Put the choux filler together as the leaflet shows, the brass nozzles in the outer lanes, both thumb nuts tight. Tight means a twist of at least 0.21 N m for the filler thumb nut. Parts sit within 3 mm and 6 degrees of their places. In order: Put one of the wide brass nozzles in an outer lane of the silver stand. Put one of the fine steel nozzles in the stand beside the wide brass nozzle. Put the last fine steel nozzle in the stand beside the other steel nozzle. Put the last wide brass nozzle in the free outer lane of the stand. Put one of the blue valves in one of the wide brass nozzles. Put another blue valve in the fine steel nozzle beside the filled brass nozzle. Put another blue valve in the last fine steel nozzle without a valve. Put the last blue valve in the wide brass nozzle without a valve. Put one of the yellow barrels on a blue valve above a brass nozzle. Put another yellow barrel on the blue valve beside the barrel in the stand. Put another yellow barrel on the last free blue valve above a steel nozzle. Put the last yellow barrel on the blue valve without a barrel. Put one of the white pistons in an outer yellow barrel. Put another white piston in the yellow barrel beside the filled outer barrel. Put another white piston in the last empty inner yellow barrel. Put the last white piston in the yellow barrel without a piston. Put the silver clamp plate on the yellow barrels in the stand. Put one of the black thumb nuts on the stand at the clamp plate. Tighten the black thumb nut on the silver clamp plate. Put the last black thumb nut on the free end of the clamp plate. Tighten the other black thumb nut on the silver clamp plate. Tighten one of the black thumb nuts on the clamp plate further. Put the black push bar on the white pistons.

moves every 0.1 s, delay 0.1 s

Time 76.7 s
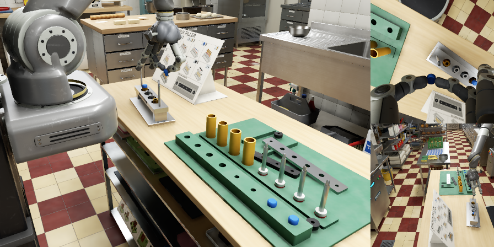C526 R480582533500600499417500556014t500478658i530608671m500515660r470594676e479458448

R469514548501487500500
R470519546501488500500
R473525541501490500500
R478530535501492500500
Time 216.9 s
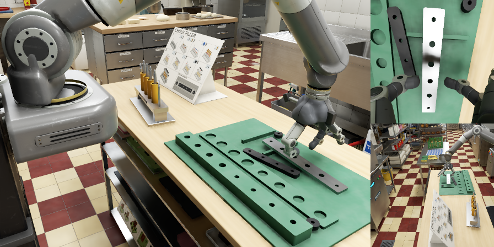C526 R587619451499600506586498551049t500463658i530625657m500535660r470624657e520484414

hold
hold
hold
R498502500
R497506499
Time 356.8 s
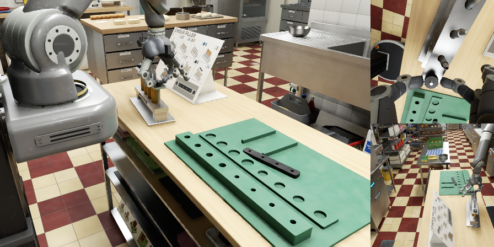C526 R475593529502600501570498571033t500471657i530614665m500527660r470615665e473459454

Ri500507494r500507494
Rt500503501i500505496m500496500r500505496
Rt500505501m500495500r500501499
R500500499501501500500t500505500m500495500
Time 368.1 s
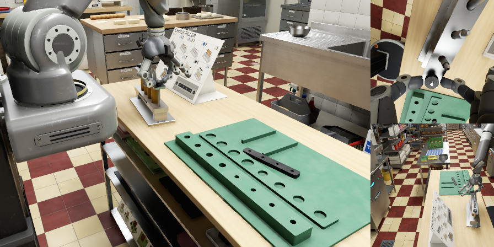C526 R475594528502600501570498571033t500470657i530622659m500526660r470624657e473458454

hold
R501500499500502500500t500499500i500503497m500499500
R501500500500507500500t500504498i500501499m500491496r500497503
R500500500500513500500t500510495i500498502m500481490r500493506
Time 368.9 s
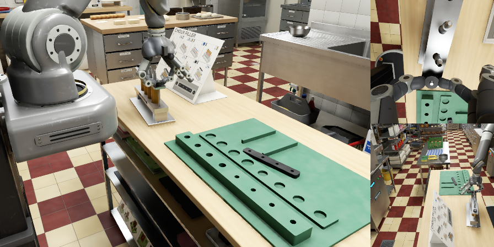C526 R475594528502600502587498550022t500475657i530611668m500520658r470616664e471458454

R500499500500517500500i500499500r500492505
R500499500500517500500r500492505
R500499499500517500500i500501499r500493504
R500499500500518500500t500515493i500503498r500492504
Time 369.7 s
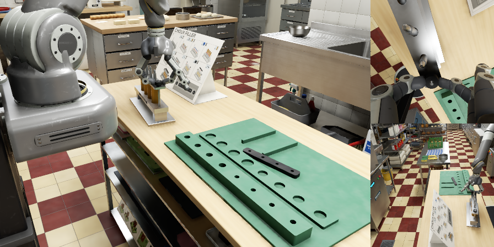C526 R475594528502600500600498502023t500475657i530604673m500521659r470599675e466457456

hold
R500500500t500511495i500503498m500482491r500499500
R500500500500502500500t500504498i500501499m500493497r500501500
Rt500499500i500501500m500500501r500502499
R500500500500497500500t500498500m500501500
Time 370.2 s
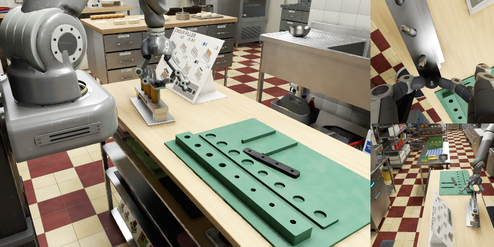C526 R475594528502600501600498501023t500475657i530603673m500521659r470595676e466457456

R500500500500478500500t500497500i500502499m500502500
R500500500500459500500t500497500m500503499e516504494
R500500500500451500500t500497500i500501500m500503500r500502499
R500500500500453500500t500499500i500501499m500503500
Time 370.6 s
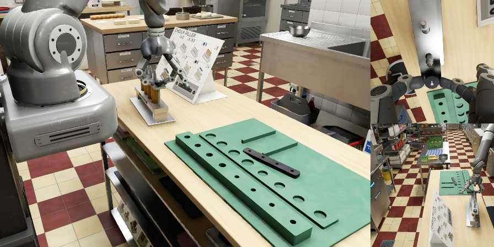C526 R475594528502600501594498534029t500472657i530605672m500524660r470597676e469457455

R500500500500471500500i500507495r500510495
Ri500512492r500517490
Ri500512492r500518489
Rt500500501i500515488r500515489
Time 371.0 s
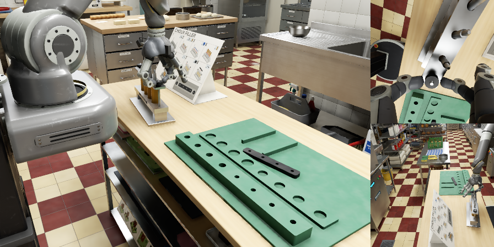C526 R475594528501600502569497572033t500471657i530606671m500527660r470606671e473458453

Rt500505501i500514488m500496501r500513490
Ri500511491
Rm500495500
R499500500500501500500t500499500m500495500
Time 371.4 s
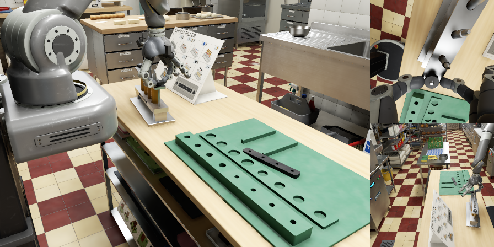C526 R475594528501600502570498572028t500473658i530619662m500524660r470623658e473458453

R500500500500502500500t500501499m500495498
R500500500500507500500t500507496i500499501m500486493r500496503
R500500500500513500500t500514493i500494505m500479488r500493506
R500499500500516500500t500515492i500491508m500476486r500493506
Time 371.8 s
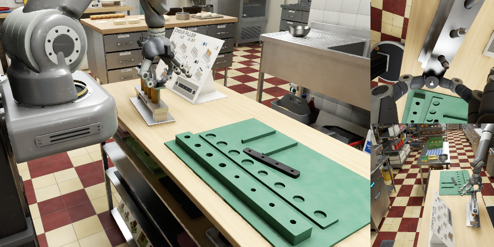C526 R475594528501600502574498568025t500474658i530623658m500522660r470624658e473458454

R500499500500517500500t500516492i500491507m500476486r500492506
R500499500500518500500i500492506r500492506
R500499500500518500500i500494504r500492506
R499499501500518499500i500497502r500492505
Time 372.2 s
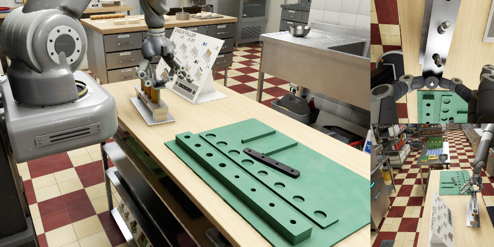C526 R475594528502600501588498547023t500475657i530611668m500521659r470614665e470458454

R499499502500518499500m500476487r500492505
R499499503500518500500r500493504
R499499503500517500500r500492504
R500499502500517500500
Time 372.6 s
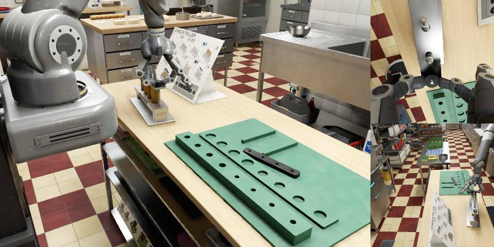C526 R475594528502600501598497521022t500475657i530605672m500520659r470605671e467457455

R500499501500517500500r500494503e498500502
R500499501500511500500r500494503
hold
hold
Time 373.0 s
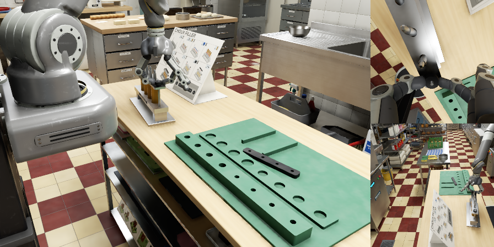C526 R475594528502600500600498501022t500475657i530605672m500521660r470598675e466457456

Rt500511495i500502499m500481491r500499500
R500499500500502500500t500504498i500501500m500493497r500501500
Rt500499500m500500501r500502499
R500500500500497500500t500498500m500501500
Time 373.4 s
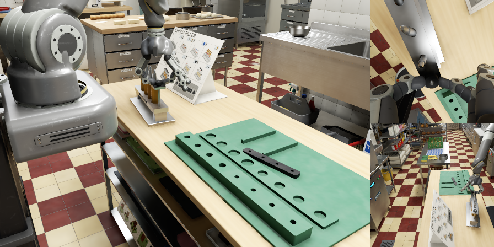C526 R475594528503600500600497500024t500475658i530606671m500522660r470596676e466457456

R500500500499478500500t500497500m500502500
R500501500499459500500t500496500m500503499
R500501500500451500500
R500500499500453500500t500498500
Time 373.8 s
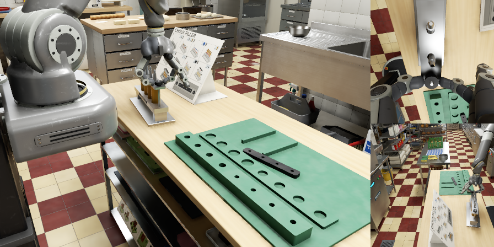C526 R475594528503600501591497542030t500471658i530605672m500524660r470596676e469457455

R500499500500471501500t500501500i500508495m500502500r500510495
R500500500500490501500t500501500i500512492r500517490
R500500500500499500500i500509494r500519488
Ri500512491r500516489
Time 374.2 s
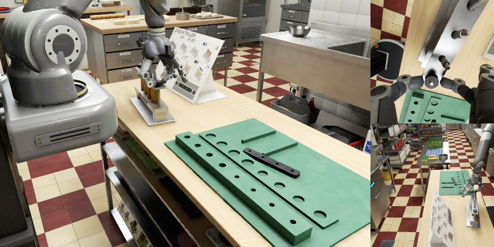C526 R475594528501600502569498572032t500471657i530612667m500526660r470608670e473458454

Rt500504500i500511490m500496500r500514489
R500500500500501500500t500505500i500509492m500495500
hold
R500500500500501500500t500499500m500495500
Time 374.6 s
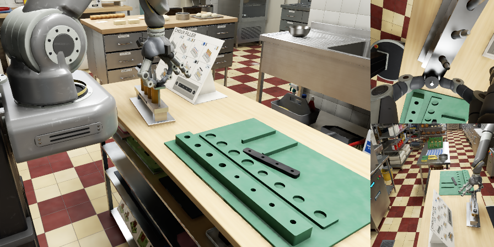C526 R475594528502600502570497571026t500474658i530623658m500523660r470624658e473458454

R500500500500502500500t500501499m500495498r500500501
R500500500500508500500t500507496i500495505m500486493r500495505
R500500500500514500500t500514493i500493506m500479487r500493506
R499500499500517500500t500515493i500493506m500477487r500491507
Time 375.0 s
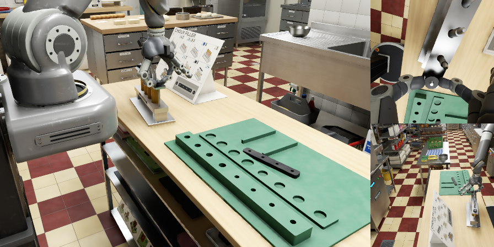C526 R475594528502600502576497565024t500474657i530623659m500521659r470623659e472458454

R499499499500518500500t500516493i500490508m500476487r500492507
R500499500500518500500i500494505r500492506e497499501
R500499499500518500500t500515493i500495503r500492505
R501499497500518500500r500492505
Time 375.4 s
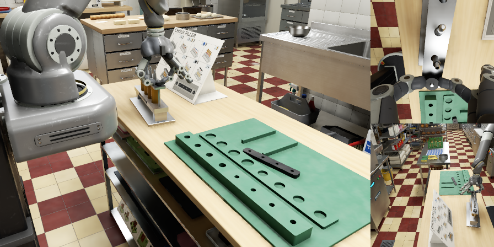C526 R475594529502600501590498543022t500476657i530611668m500521659r470612667e470458455

R501499496500517500500i500497502r500492505
R501500496500511500500i500494504r500492505
R501500496r500492504
Ri500497502r500495502
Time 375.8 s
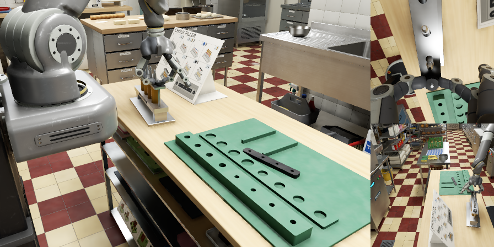C526 R475594529502600501597497525022t500476657i530606672m500521660r470602673e468458456

hold
R500499499500500500500r500496502
hold
hold
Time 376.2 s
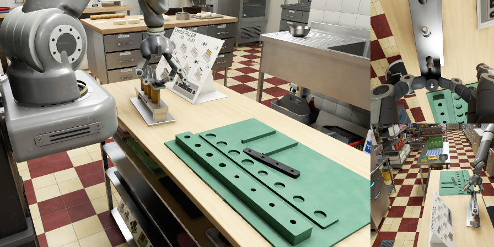C526 R475594530502600501597497526022t500476657i530604673m500521660r470597675e468458456

hold
R500500499500500500500
hold
hold
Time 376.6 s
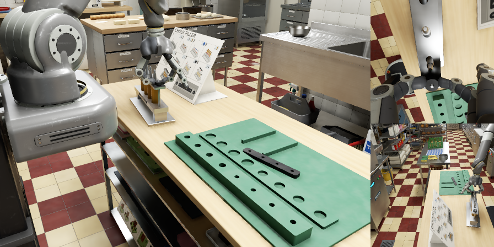C526 R475594530502600501596497527021t500476657i530604673m500521660r470595676e468458456

hold
Rt500513494i500501499m500477487
R501499497500503500500t500506497m500488495
R501500495500504500500t500499500i500501500m500499500
R501500495t500498500m500501500
R501499495499501500500t500497500i500499501m500502500
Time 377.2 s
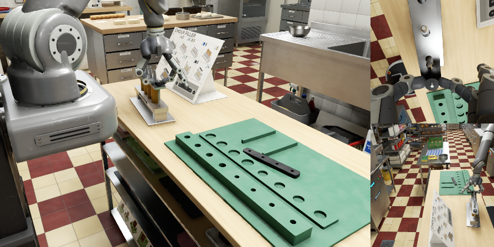C526 R475594529503600501597497524024t500475657i530605672m500523660r470595676e468457456

R501494497t500496500m500502499
R500488500t500491501i500506496m500508499r500510495
R500483501i500512491m500509500r500517491
R500481501500499500500t500494500i500510492m500507500r500522486
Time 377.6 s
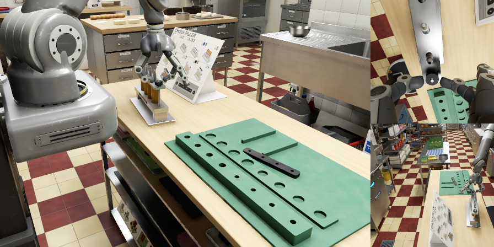C526 R475590528503600500597497524035t500469658i530607671m500528660r470600674e467456454

R497481506500498500500t500498500i500509493m500503500r500519487
R494480513500497500500i500510492
R490479524500495500500i500509493r500508493
R486478534500492500500i500506495
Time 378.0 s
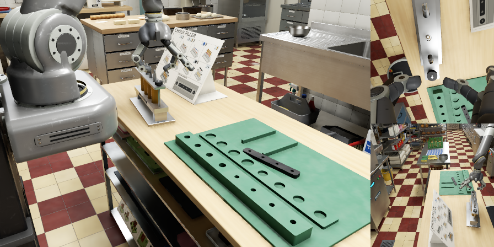C526 R473581532503600501596497527043t500466657i530620661m500532660r470621660e465453452

R482481544499488500500
R479486552500485500500i500501499
R477493555500484500500r500501499
R477497555500483500500
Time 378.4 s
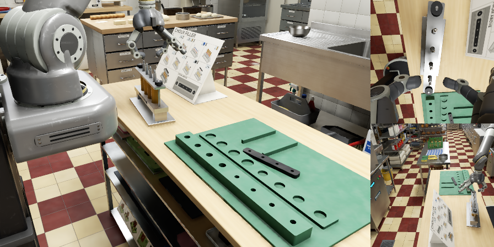C526 R465573553502600501589497546043t500466658i530624657m500532660r470624657e463460461

R477504554501484500500
R478510552501485500500
R481516545501488500500
R485519536501491500500
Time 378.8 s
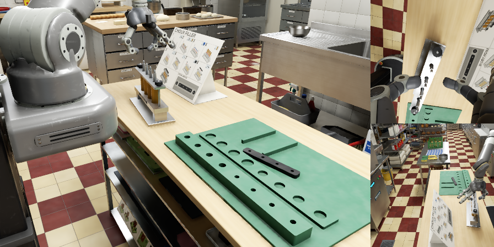C526 R455576577502600501575498566043t500466658i530624657m500532660r470624657e458478479

R491520524501495500500
R496519514501497499500
R499515506
R500511501
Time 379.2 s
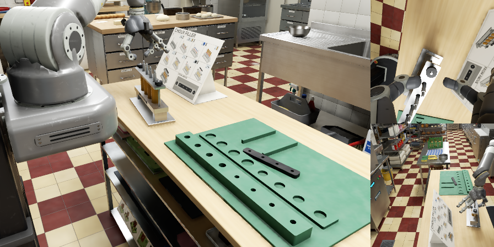C526 R451585586502600500570498571043t500466658i530624657m500532660r470624657e452495489

R500506499
hold
hold
hold
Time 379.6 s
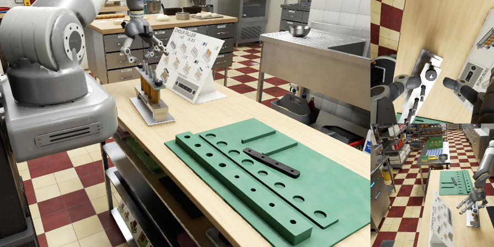C526 R451587586502600501570497571043t500466658i530624657m500532660r470624657e452496489

R500503499501500501500t500504500m500496500
R500507499t500504499i500499501m500495498r500499501
R500511500t500503500i500500499m500497500r500501500
R500514500t500503499i500499501m500495498r500499502
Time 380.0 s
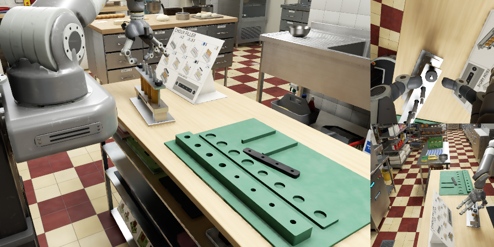C526 R451589586502600502570497571037t500469657i530624657m500529659r470624657e453495489

R500512500t500507498i500494505m500490497r500494505
R500508500t500501500i500501500m500498500r500499501e505504499
R500504499t500499501m500503502r500503497
Rm500506503r500505496
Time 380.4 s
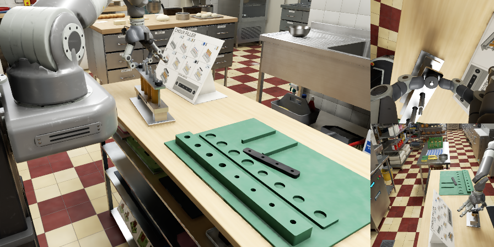C526 R451594586502600502570497571028t500472657i530622659m500523658r470619662e454498489

R500500500500499500500i500502498r500505496
hold
Rr500501499
Rt500506500m500496500r500501499
R500499499500501500500m500495500
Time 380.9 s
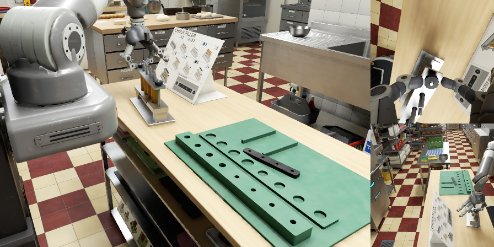C526 R451594586502600502570497572035t500470658i530624657m500528660r470624658e454498489

Rt500505500m500495500
Rt500498500m500495500
R501500500500502500500m500495500
R500500500500508500500t500501498i500499501m500495497r500501499
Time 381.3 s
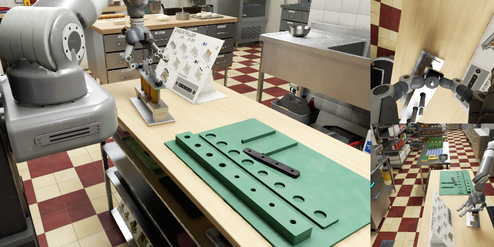C526 R451594586502600502570497571027t500474658i530625657m500524660r470623659e454498489

R500500499500513500500t500509495i500494506m500487493r500498502
R499500499500516500500t500515493i500493506m500480488r500494505
R499499499500517500500t500515493i500493506m500478488r500491507
R500498499500517500500t500516493i500492506m500477487r500491507
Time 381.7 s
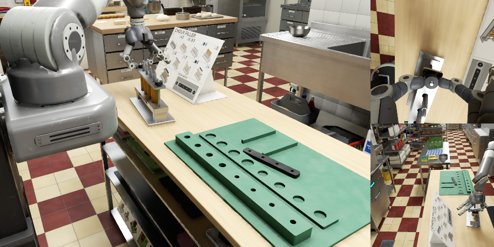C526 R451594586502600502582497558023t500474657i530620661m500521659r470620661e453498490

R500498500500517500500i500492506m500476487r500494504
R500498500500517500500i500492506r500497502
R501499500500517500500i500492505
R500499500501518500500i500492505
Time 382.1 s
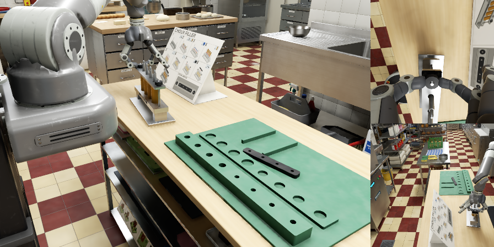C526 R451594586502600501594498535022t500476657i530612668m500521659r470607671e452498490

R500499499501518500500
R500499499500518500500i500494503r500502499
R500499500499517500500
R500499500500510500500i500496502
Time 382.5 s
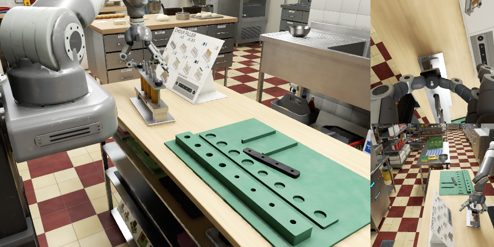C526 R451594586502600501600498509023t500476657i530604672m500521659r470606672e451498490

Ri500495502
R500499499500501500500
hold
Ri500497501
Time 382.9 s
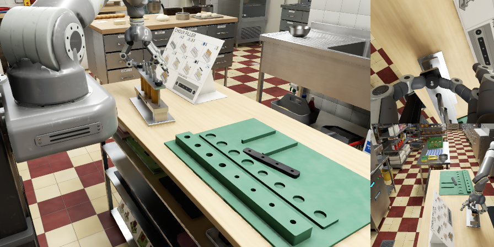C526 R451594586502600500600498500022t500476657i530596675m500521659r470608671e450498490

hold
R501498499
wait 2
R501498499500502500500t500508496m500487494
Rt500500499m500499500
Rt500498500m500501500
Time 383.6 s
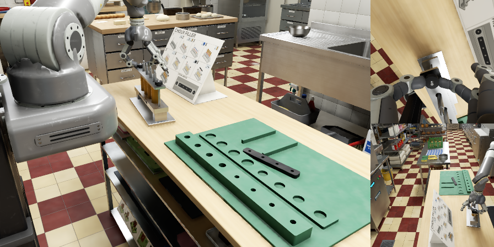C526 R451594586502600500600498500023t500475657i530594676m500521660r470608671e450498490

R500499499500497500500t500497500m500502500
R500499499500478500500t500497500m500503499
R500499500500458500500
R500499500500451500500i500502499m500503500r500501499
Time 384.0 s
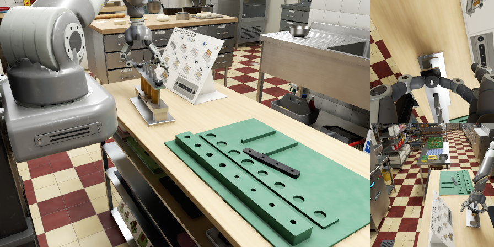C526 R451593586503600501597497524029t500472657i530594676m500524660r470608671e451498490

R500500500500453500500i500506497m500502500r500503498
R499500500500471500500i500510495r500506496
R500500500500490500500i500515492r500510492
Ri500516490
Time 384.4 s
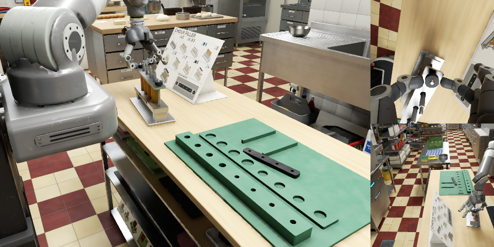C526 R451593586502600502570497571033t500471657i530601673m500526660r470612668e453497489

Ri500515490r500505496
Ri500512491r500506495
Ri500509494
Ri500507495r500505496
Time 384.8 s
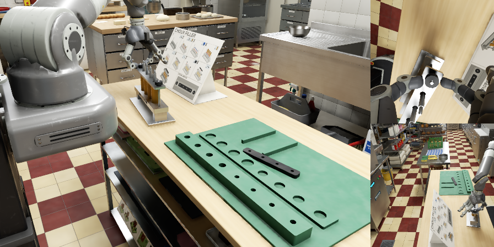C526 R451593586502600502570497572033t500470658i530619661m500527660r470615666e453497489

R500500500r500505496
Rr500505496
Rr500505496
Rr500505496
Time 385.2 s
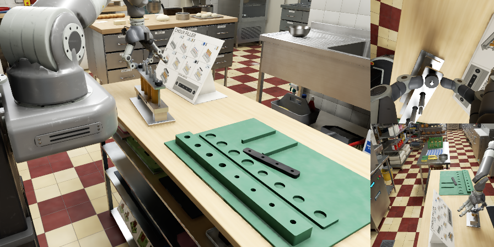C526 R451593586502600502570497571033t500470658i530624657m500527660r470618663e453497489

Rr500505496
R500500500t500505500m500496500r500505496
R499501500
Rm500496500
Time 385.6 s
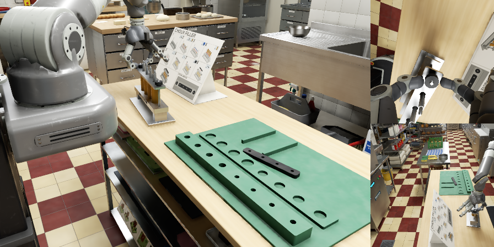C526 R451593586502600502570497571030t500472658i530624658m500525660r470623658e453497489

R500500500500501500500t500499500m500496500
R500500500500504500500t500500499m500497499r500501499
R500500500500510500500t500507496i500497502m500487494r500498501
R500500499500515500500t500513494i500493506m500480489r500495504e502501500
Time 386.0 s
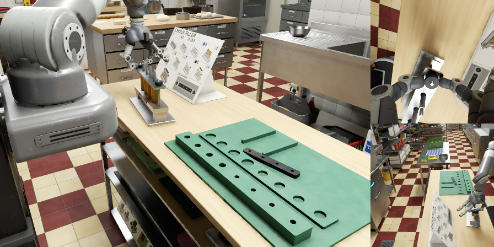C526 R451594586502600502573497568026t500473657i530624658m500522660r470622659e453498490

R500500499500517500500t500515493i500491508m500478487r500492506
R500499499500518501500t500515493i500492506m500476487r500494505
R500499499500518500500i500494504r500496503
R500499499500518500500i500494504r500498501
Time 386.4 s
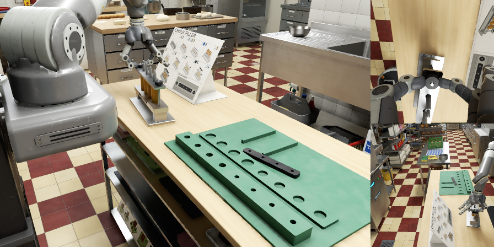C526 R451594586502600501588498547023t500475657i530613667m500521659r470611669e453498490

R500499499500518500500i500494504r500498501
R501499499500515500500i500493504r500498501
R500499499500508500500r500495503
hold
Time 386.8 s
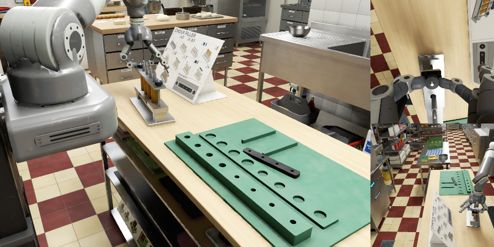C526 R451594586502600500596498526023t500475657i530605672m500522659r470608670e452498490

Ri500496502r500495503
Ri500495502r500496502
R500499499500500500500
Ri500496502r500497501
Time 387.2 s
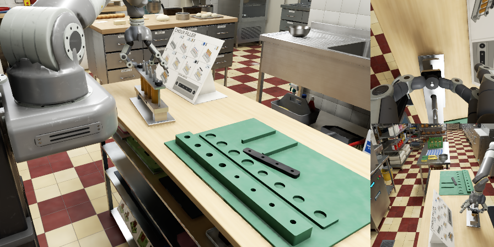C526 R451594586502600500597498526023t500475657i530599674m500521659r470602673e451499490

Ri500496502r500497501
Rr500497501
Rt500510496i500499500m500484493
R501499499501502500500t500502499i500502499m500496499r500501500
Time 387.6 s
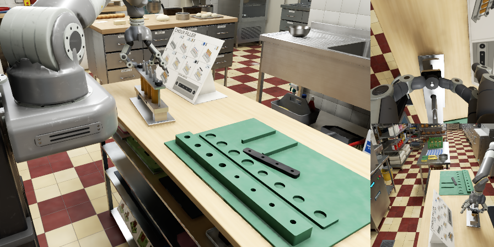C526 R451594586502600500596498527023t500475657i530595676m500521659r470598675e451499490

R501499498501503500500t500499500m500501500r500502499
R501500498t500498500m500502500r500502499
R501500499500496500500t500497500m500502499
R500500500500482500500
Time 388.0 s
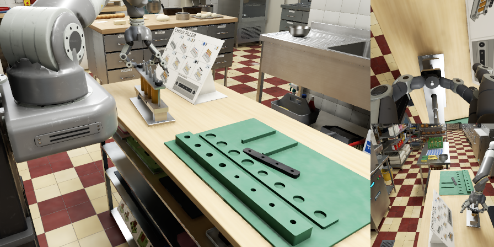C526 R451594586502600501597498525028t500473657i530597675m500524660r470600674e452498490

R500500501500469500500
R500500500500465500500i500504498m500501500r500503498
R501500500500469500500i500515491m500502501r500513492
R500499500500483500500i500518489r500518488
